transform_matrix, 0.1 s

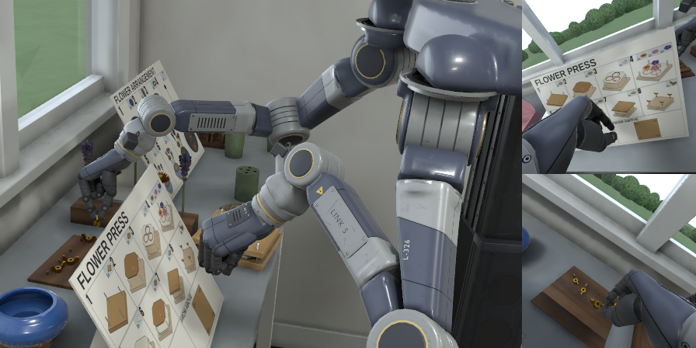R 621 -211 99, -2 17 -98, 100 -8 -4, 0, tips 15 39 124, 16 52 126, 6 44 63, -10 42 56, -22 41 51. L 359 113 176, 4 -25 -97, -98 -17 0, 0, tips 14 -38 125, 16 -55 126, 6 -43 74, -10 -40 66, -22 -39 60. Base. Camera 355 1092 730, -4 -93 -37, -100 1 9
right matrix: 0.085 0.996 -0.024 0.621 0.982 -0.079 0.173 -0.211 0.171 -0.038 -0.985 0.099; gripper: 0.000; thumb: 0.015 0.039 0.124; index: 0.016 0.052 0.126; middle: 0.006 0.044 0.063; ring: -0.010 0.042 0.056; little: -0.022 0.041 0.051
left matrix: 0.168 -0.985 0.044 0.359 -0.951 -0.174 -0.254 0.113 0.258 0.001 -0.966 0.176; gripper: 0.000; thumb: 0.014 -0.038 0.125; index: 0.016 -0.055 0.126; middle: 0.006 -0.043 0.074; ring: -0.010 -0.040 0.066; little: -0.022 -0.039 0.060
base: 0.000 0.000 0.000

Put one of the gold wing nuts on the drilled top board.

right matrix: 0.080 0.996 -0.032 0.620 0.982 -0.073 0.176 -0.211 0.173 -0.046 -0.984 0.098; thumb: 0.016 0.049 0.120; index: 0.019 0.042 0.122; middle: 0.006 0.045 0.063; ring: -0.011 0.043 0.055; little: -0.022 0.042 0.050
left matrix: 0.169 -0.985 0.044 0.359 -0.951 -0.174 -0.254 0.113 0.258 0.001 -0.966 0.176; thumb: 0.015 -0.038 0.125; index: 0.015 -0.055 0.126; little: -0.021 -0.039 0.060
